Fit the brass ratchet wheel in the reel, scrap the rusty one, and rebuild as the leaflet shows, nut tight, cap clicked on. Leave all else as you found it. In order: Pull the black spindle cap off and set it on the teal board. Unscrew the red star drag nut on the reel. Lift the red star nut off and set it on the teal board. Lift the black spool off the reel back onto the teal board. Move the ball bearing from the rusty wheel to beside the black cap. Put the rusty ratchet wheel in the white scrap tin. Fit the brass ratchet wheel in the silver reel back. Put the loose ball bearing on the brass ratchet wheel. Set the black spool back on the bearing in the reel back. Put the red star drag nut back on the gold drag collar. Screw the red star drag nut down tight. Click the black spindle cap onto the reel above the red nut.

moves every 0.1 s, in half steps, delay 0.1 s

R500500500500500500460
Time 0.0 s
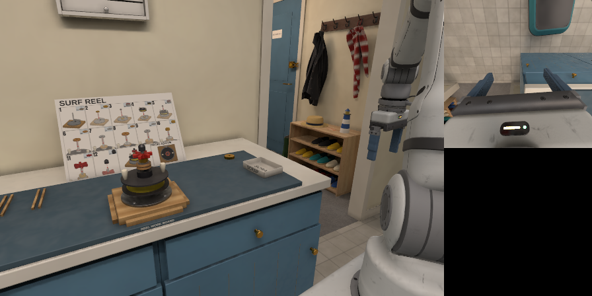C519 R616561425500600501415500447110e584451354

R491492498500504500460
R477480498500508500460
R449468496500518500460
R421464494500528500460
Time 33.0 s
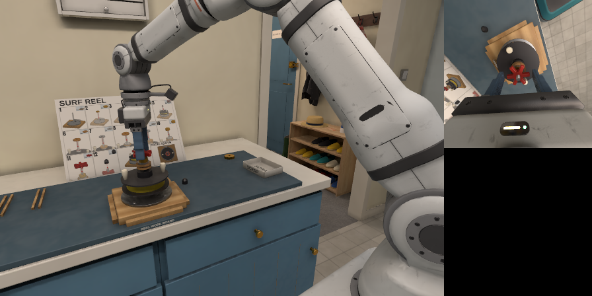C519 R446553408499600500504500400060e521467358

R500500500500614500500
R501500498500614500500
R502498499500614500500
R500498500500614500500
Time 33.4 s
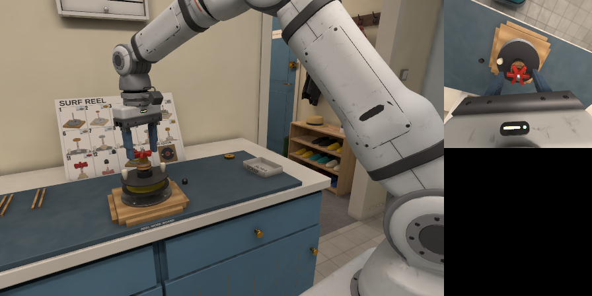C519 R446553407499600500424499435060e521467358

R500500500500614500500
R500500500500614500500
R500500500500614500500
R500498500500614500500
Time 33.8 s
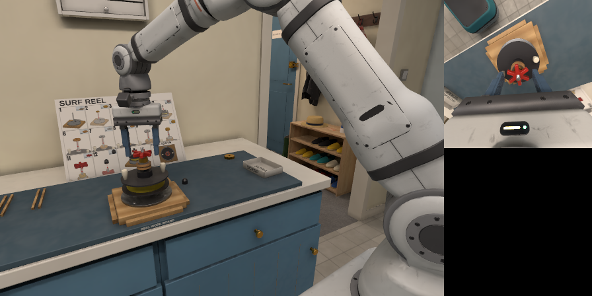C519 R446553408499600500400499509060e521467358

R500500500500614500500
R500500500500614500500
R500500500500614500500
R500500500500602500500
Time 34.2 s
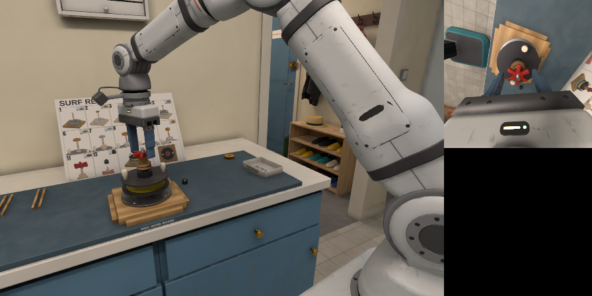C519 R446553408499600500437500578060e520467358

R500500500500580500500
R500500500500550500500
R500498500500524500500
hold
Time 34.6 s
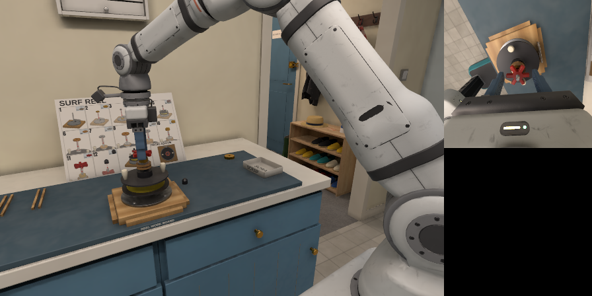C519 R446553408499600499481500598060e520467359

hold
R502500499500498500460
R502500499500500500460
R500500500500500500460
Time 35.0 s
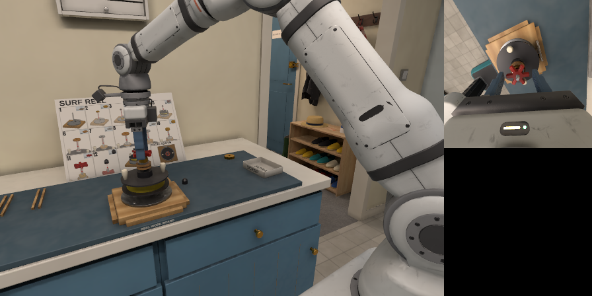C519 R446553408500600499482500598055e520467358

R499500498500500500460
R500500500500500500490
R500500500500500500490
R500500500500484500490
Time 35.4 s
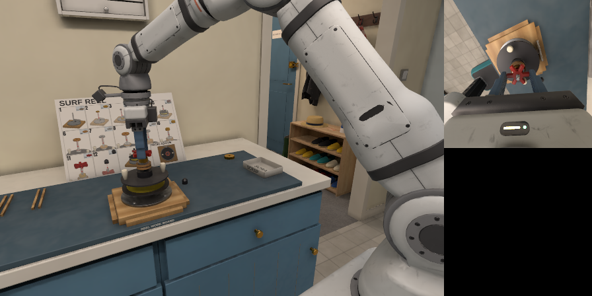C519 R446553408500600499483500598049e520467358

R500500500501458502500
R500500500501428502500
R500500500500406500500
R499500498502392499500
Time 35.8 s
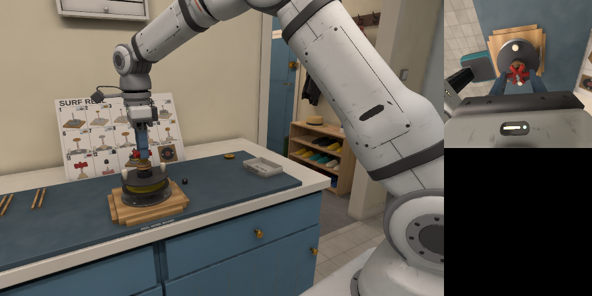C519 R446553408499600500442500581048e520467358

R499500498500386500500
R499500498500386500500
R499500498500386500500
R499500498500386500500
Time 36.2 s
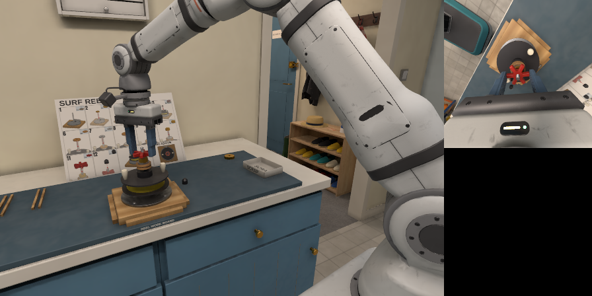C519 R446553408500600500401500516048e520467358

R501500498500386500500
R501500498500386500500
R501500498500384500500
R501500498500384500500
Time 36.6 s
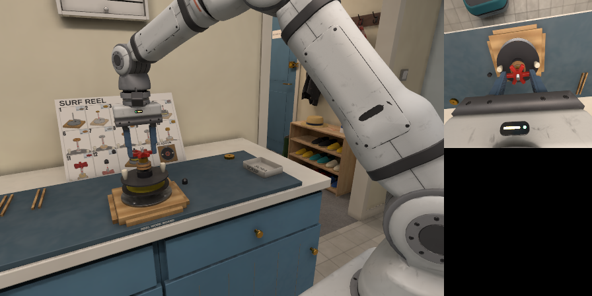C519 R446553408499600500420500440048e520467358

R501500498498386501500
R502500499498386501500
R504500499500386500500
R504500499500386500500
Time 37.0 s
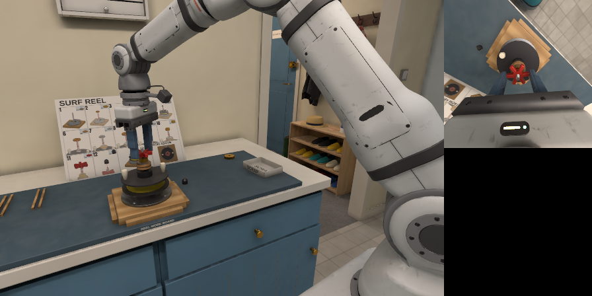C519 R446553408499600500487500401048e521467358

R504500499499386498500
R504500499499386498500
R502500501499386498500
R502500501499386498500
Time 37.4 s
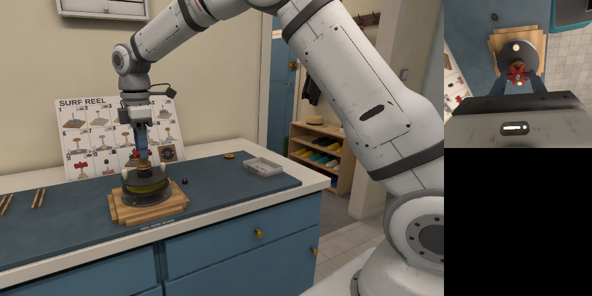C519 R446553407499600500562501422048e521466358

R502500501499386498500
R502500501499386498500
R502500501499386498500
R502500501500386500500
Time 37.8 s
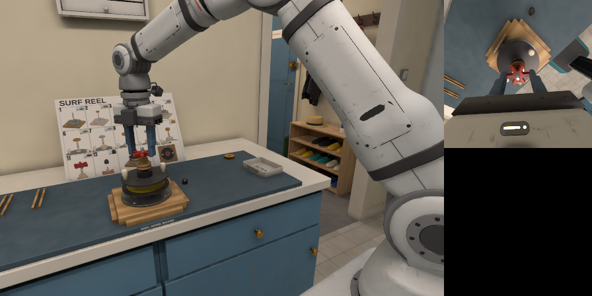C519 R446553407499600500598501480048e521466358

R501500502500386500500
R501500502499398498500
R501500502502420499500
R501500502502448499500
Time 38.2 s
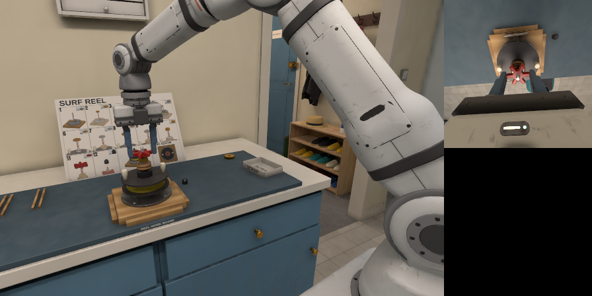C519 R446553407499600500583501556048e521466358

hold
R501500502500494500500
hold
hold
R500500500
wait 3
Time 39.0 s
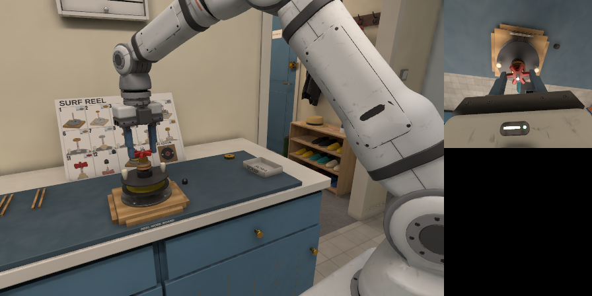C519 R446553407499600500576501565048e521466358

R500500500500500500512
hold
hold
hold
R500500500500502500500
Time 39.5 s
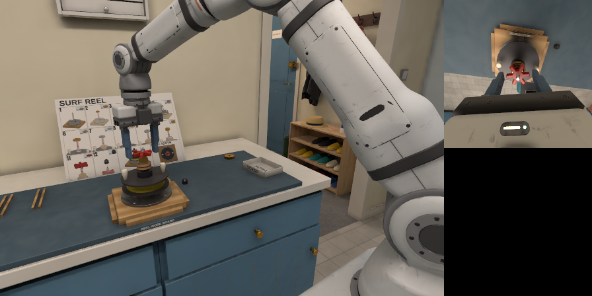C519 R446553407499600500576501565060e521466358

R500498500500524500500
R500498500500552500500
R500498500500582500500
R500500500500604500500
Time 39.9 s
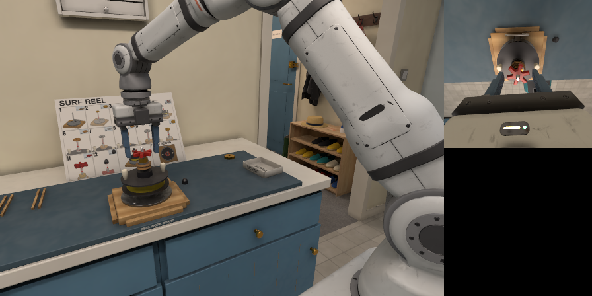C519 R446553407499600500593501537060e521466358

R500500500500616500500
R500500500499618498500
R500500500499618498500
R500500500500618500500
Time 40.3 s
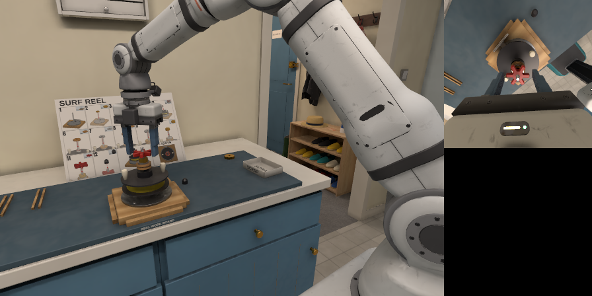C519 R446553407499600500591500458060e520467358

R500500500500618500500
R502498499500618500500
R500500500500618500500
R500500500500618500500
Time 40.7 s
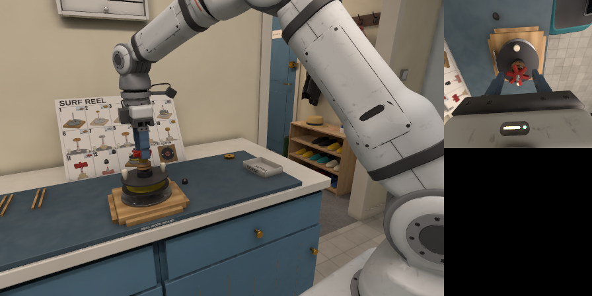C519 R446553408499600500530500405060e521466358

R502500499500618500500
R502500499500620500500
R500498500500620500500
R500498500500618500500
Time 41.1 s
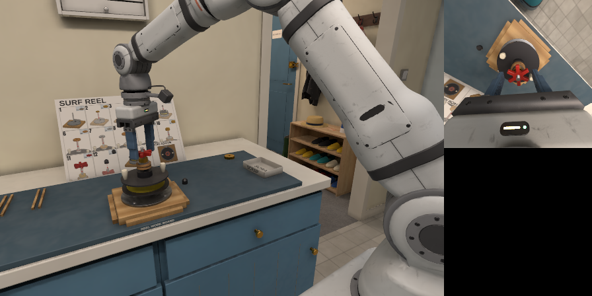C519 R446553408499600500459500409060e521466358

R500500500500618500500
R500500500500618500500
R500500500500618500500
R500500500500616500500
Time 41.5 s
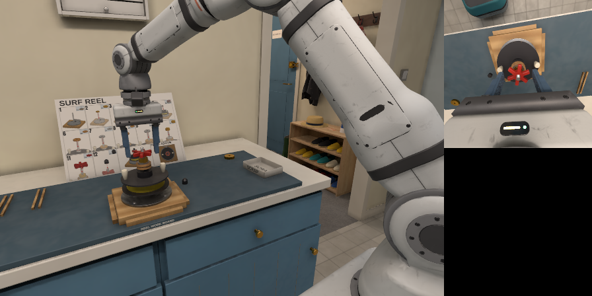C519 R446553408499600500402499478060e521467358

R500500500500600500500
R500498500500576500500
R500498500500544500500
hold
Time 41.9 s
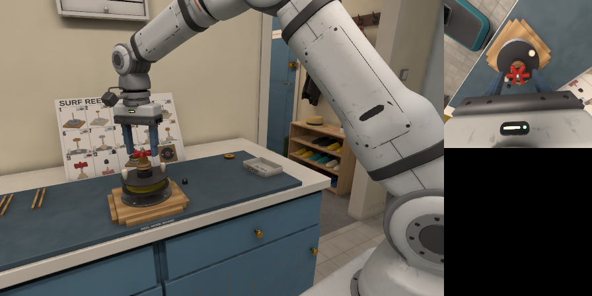C519 R446553408500600500406500533060e520467358

hold
R500500500500500500460
R500500500500500500460
R500500500500500500460
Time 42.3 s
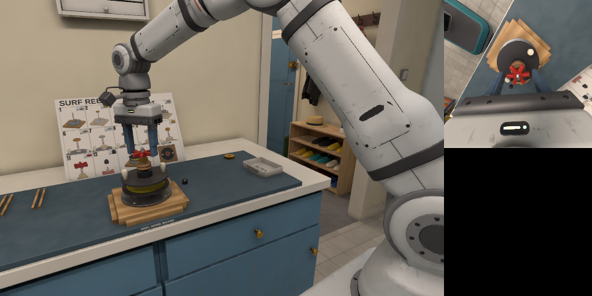C519 R446553408500600500406500534051e520467358

R500500500500498500460
R502500499500498500490
R502500499500476500490
R502500499500448500490
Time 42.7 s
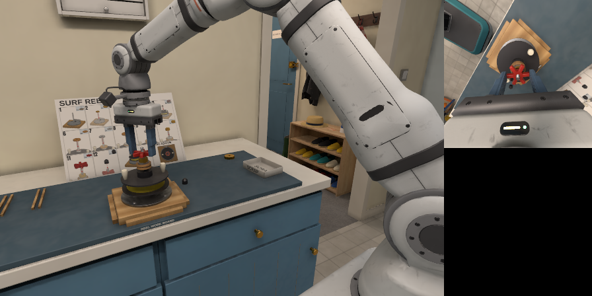C519 R446553408500600500404500529049e520467358

R502498499500418500500
R502498499500396500500
R502498499500384500500
R502498499500382500500
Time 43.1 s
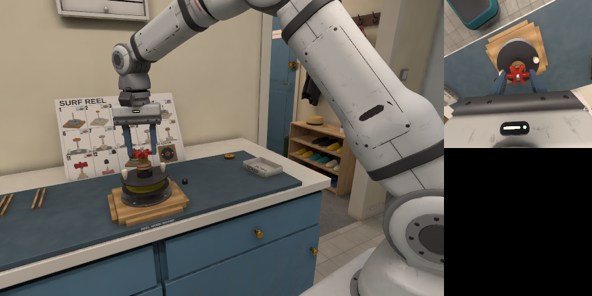C519 R446553408499600500404500473048e521467358

R502498499500382500500
R502498499500382500500
R502498499500382500500
R502498499500382500500
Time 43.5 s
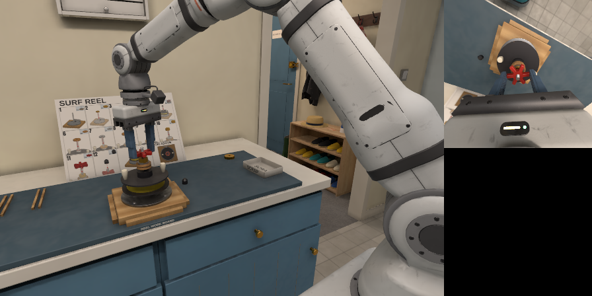C519 R446553408499600500464500407048e521466358

R502496499499382498500
R502496499499382498500
R502496499500382500500
R502496499500382500500
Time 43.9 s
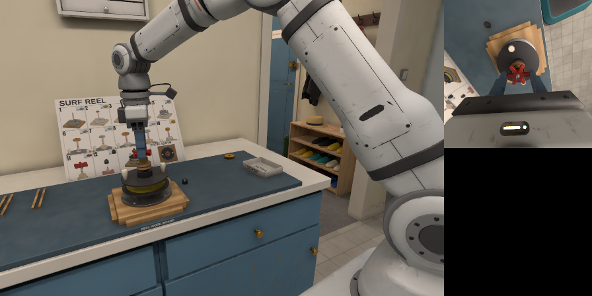C519 R446553407499600500534500406048e521466358

R502496499500382500500
R502496501500382500500
R502496501500382500500
R502496501500382500500
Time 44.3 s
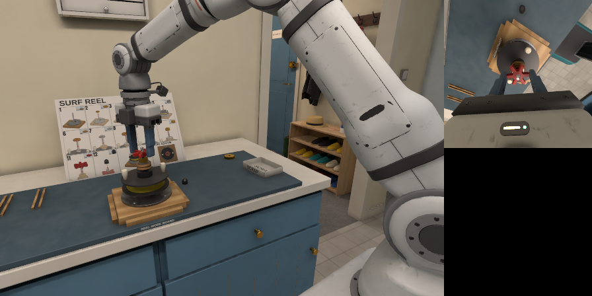C519 R446553407499600500596501471048e521466358

R502496501499382498500
R501494502500384500500
R501494502500402500500
R501494502502426499500
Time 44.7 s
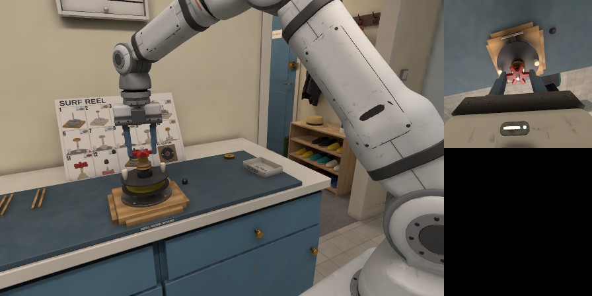C519 R446552407499600500588501547048e521466358

R500494500502456499500
R500500500500482500500
hold
hold
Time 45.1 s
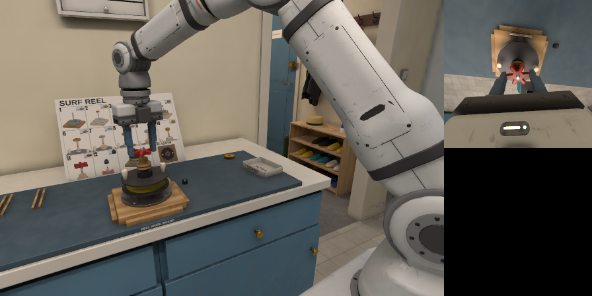C519 R446552408499600500578501563048e521466358

hold
R500488500
R500476500
R500458500
R501450502
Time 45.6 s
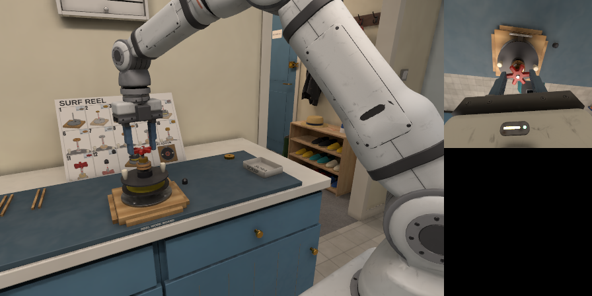C519 R446549408499600500578501563048e522466358

R496450509500504500500
R491462519500510500500
R483492536500520500500
R478524552500530500500
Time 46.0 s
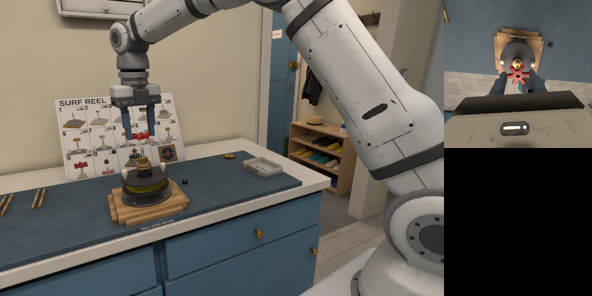C519 R445540410499600500581501559048e521467359

R473554564500536500500
R472572569500538500500
R473584566500536500500
R472588562500534500500
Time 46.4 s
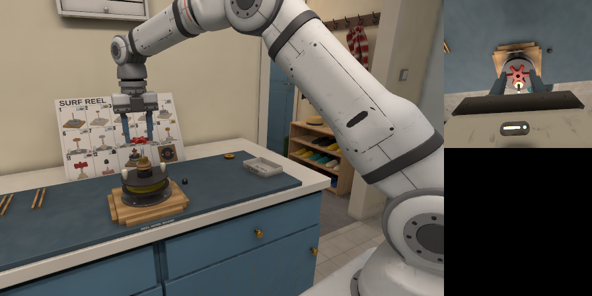C519 R440549421499600500592501540048e514475367

R475592559502532499500
R476596555502530499500
R480598547501528502500
R483594540501524502500
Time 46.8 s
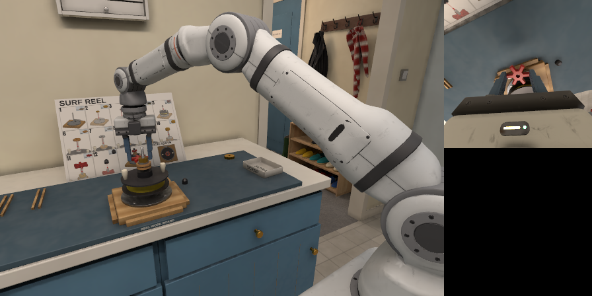C519 R434571435500600500599500516048e505494379

R489578528501516502500
R494558514502508499500
R497536505
R500520500
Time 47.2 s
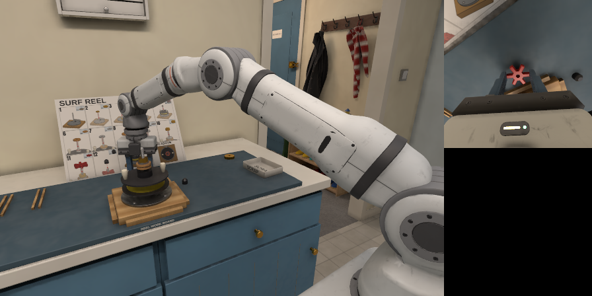C519 R432585440500600500600500506048e502503382

hold
hold
R501502498500500500512
hold
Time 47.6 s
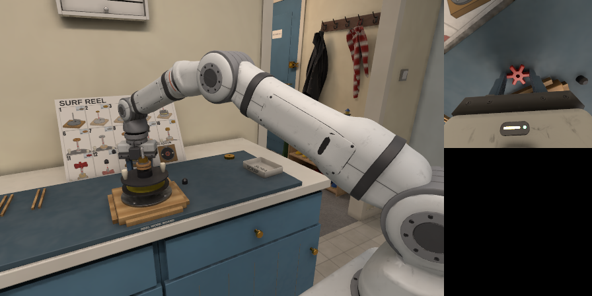C519 R432587440499600500600501506048e502503383

hold
hold
hold
hold
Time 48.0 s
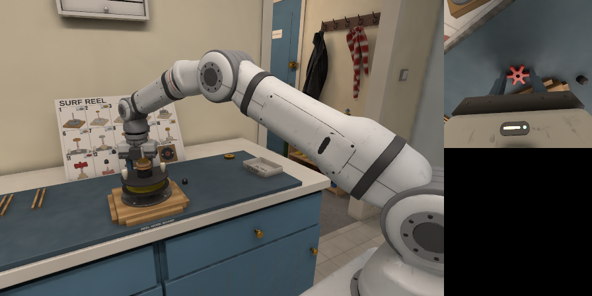C519 R432587440499600500600501505054e502503382

R500500500
hold
R500496500
R500482500
R501464498
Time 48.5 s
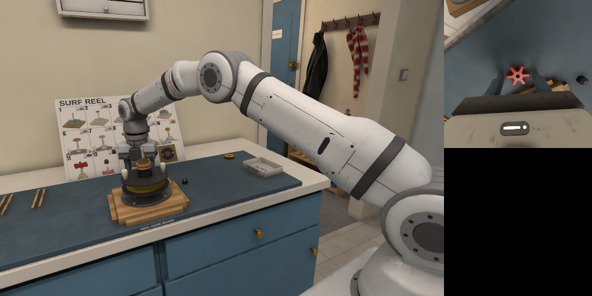C519 R432587440499600500600501506060e502503382

R504436493500502500500
R508418483500506500500
R513404471500510500500
R517404458500514500493
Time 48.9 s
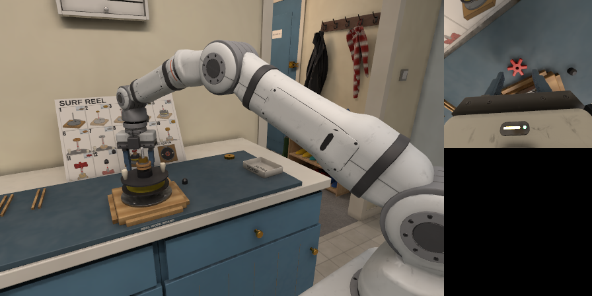C519 R433574438499600500600501503060e505494379

R522408448500518500500
R526414440498520501500
R529420433498522499500
R529426429499524498500
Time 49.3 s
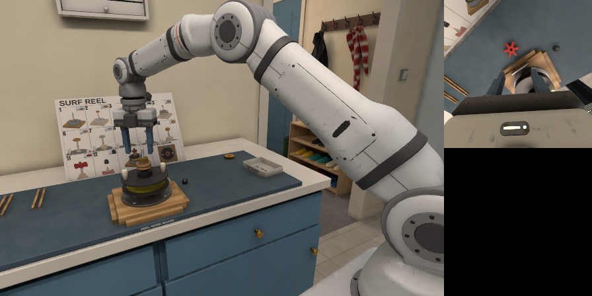C519 R437557429499600500600501492053e510482372

R531444427499524498500
R531468428500524500500
R526506440500520500500
R518540455500516500500
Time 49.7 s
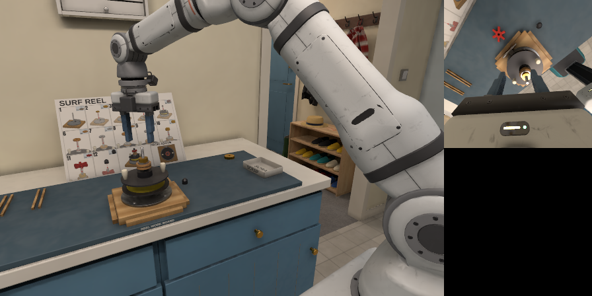C519 R443546414499600500597501476053e519469361

R511572474
R505586488498504501500
R503578495
R501558498
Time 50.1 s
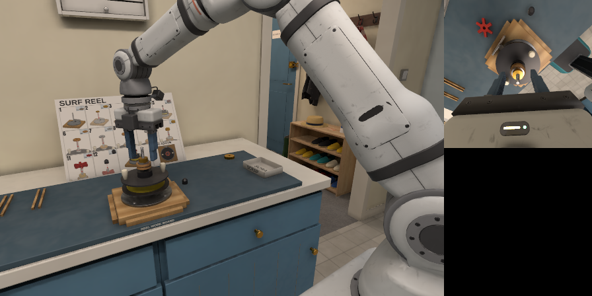C519 R446560407499600500595501468053e519468360

R500534500
R500518500
hold
hold
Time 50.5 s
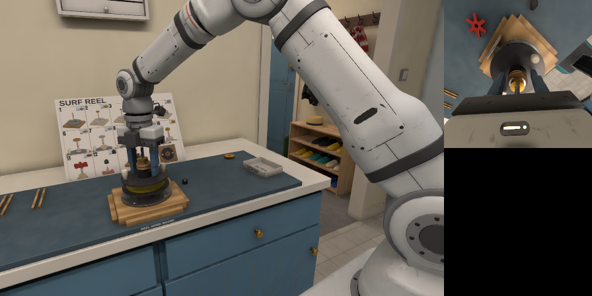C519 R446567407499600500595501468053e517470360

hold
R500498500500500500460
R500500500500500500460
R500500500500500500460
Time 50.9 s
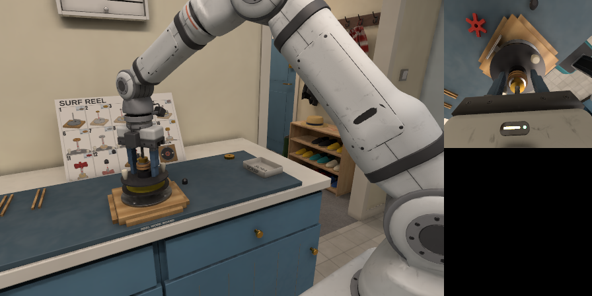C519 R446567407499600500595501468046e517470360

R500500500500500500460
R502500499499500498461
hold
hold
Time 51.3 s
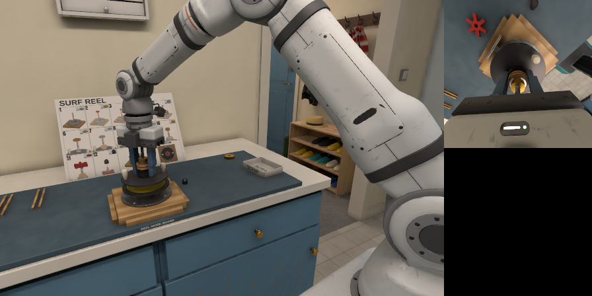C519 R446567407499600500595501468038e517470361

hold
R502486499
R502468499
R502442499
R502424499
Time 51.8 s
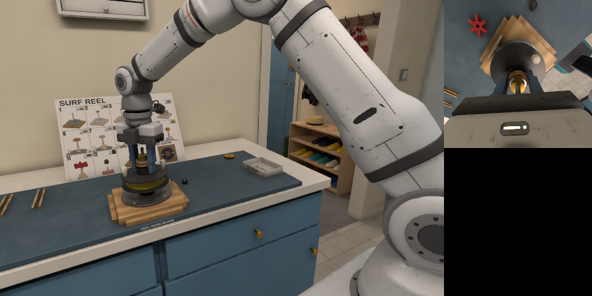C519 R446563407500600499595500468038e518469360

R502406499
R500396500
R500396500
R500408500
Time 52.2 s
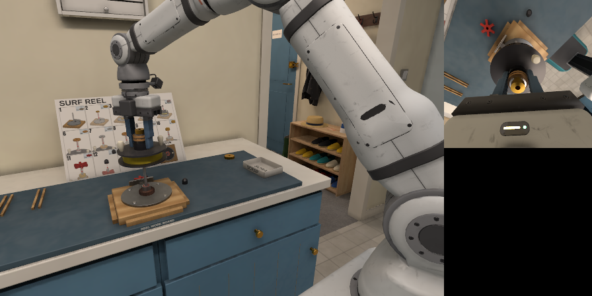C519 R446545407500600500595500468038e521466358

R490430495
R476450488
R453478476
R434502467
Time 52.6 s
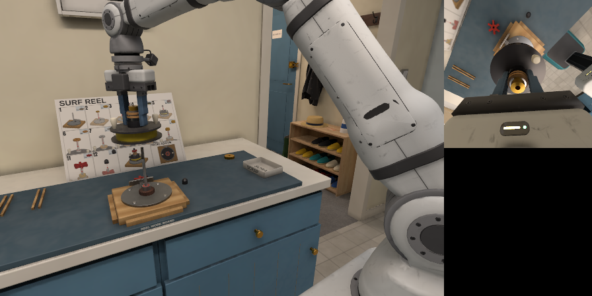C519 R442532405500600499595500468038e520466356

R422528460
R414546456
R417558457501500502500
R421566458
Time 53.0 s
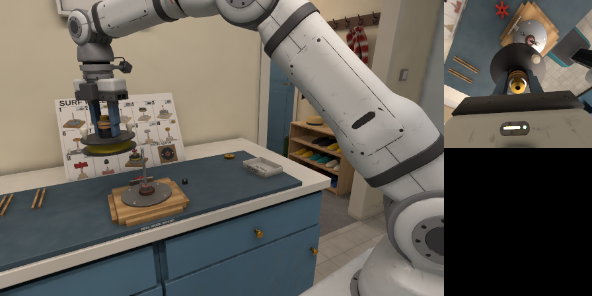C519 R425540397500600500595500468038e508475356

R429572462
R434580465
R442588471
R451594475
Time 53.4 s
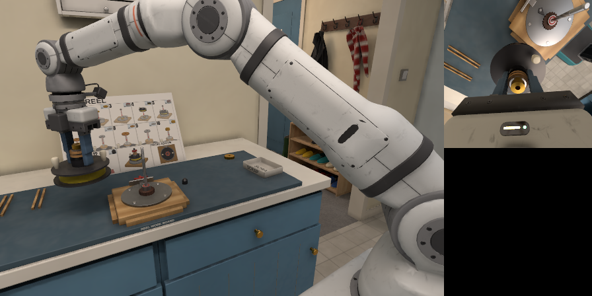C519 R411557389499600500595500468038e497486355

R468592482
R480588489
R493570496
R499550498
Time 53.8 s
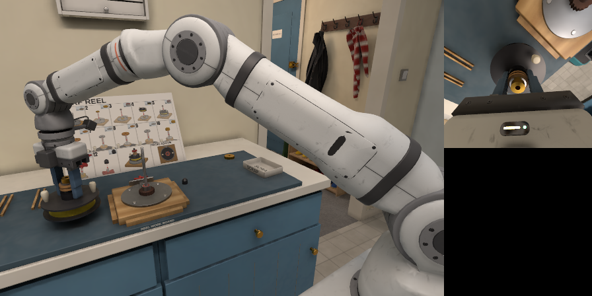C519 R406573387499600500595501468038e492493355

R502528499
R502514499
hold
R502500499
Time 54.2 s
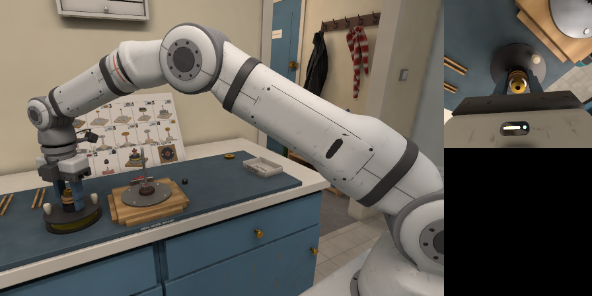C519 R406579387499600500595501468038e490495355

hold
hold
R500498500
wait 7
R500500500500500500516
hold
hold
hold
